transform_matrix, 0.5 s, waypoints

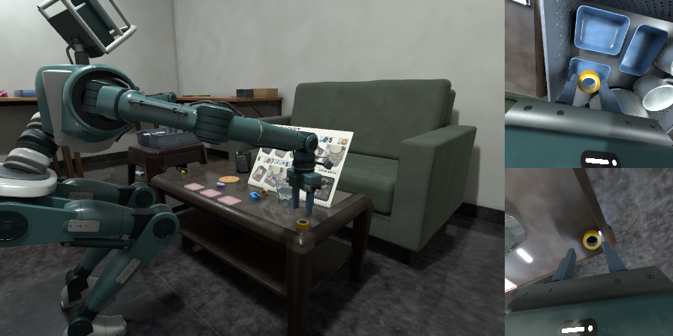R 533 -468 463, 0 0 -100, -4 -100 0, 50. L 490 603 576, 1 0 -100, -27 96 0, 39. Base. Camera -48 -1065 817, 53 80 -26, 83 -55 -1
right matrix: 0.999 -0.037 0.002 0.533 -0.037 -0.999 0.002 -0.468 0.001 -0.002 -1.000 0.463; gripper: 0.050
left matrix: -0.963 -0.268 0.007 0.490 -0.268 0.963 -0.001 0.603 -0.007 -0.003 -1.000 0.576; gripper: 0.039
base: 0.000 0.000 0.000

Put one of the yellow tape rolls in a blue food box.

right matrix: 0.999 -0.036 0.001 0.533 -0.036 -0.999 0.004 -0.468 0.001 -0.004 -1.000 0.463
left matrix: -0.963 -0.268 -0.004 0.490 -0.268 0.963 -0.003 0.603 0.004 -0.001 -1.000 0.558; gripper: 0.037
